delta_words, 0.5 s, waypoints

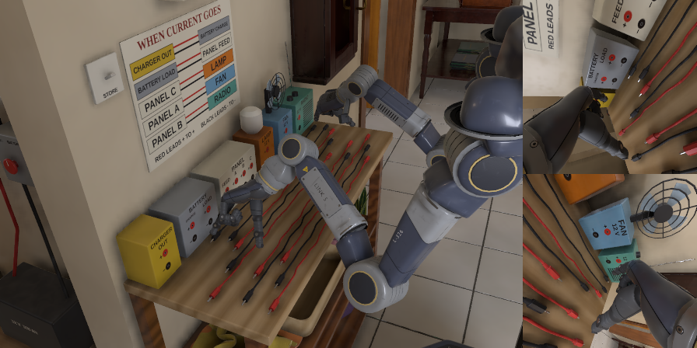R 177 670 1379, 24 84 49, -89 0 45, 72, tips 15 -12 123, 15 105 124, 6 43 75, -10 40 66, -21 39 59. L -107 670 836, -25 84 -49, 89 0 -46, 72, tips 15 12 123, 15 -105 124, 6 -44 74, -10 -40 66, -21 -39 60. Base. Camera 757, -4 52 85, 100 7 0

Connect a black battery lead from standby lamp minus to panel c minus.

R left 12 down 44 away 6 tipaway 0 close 28t500518498i501475488m500500500r500500500l500500500 L left 12 down 44 away 6 tipaway 0 close 28t500482498i501525487m500500500r500500500l500500500 B500500500
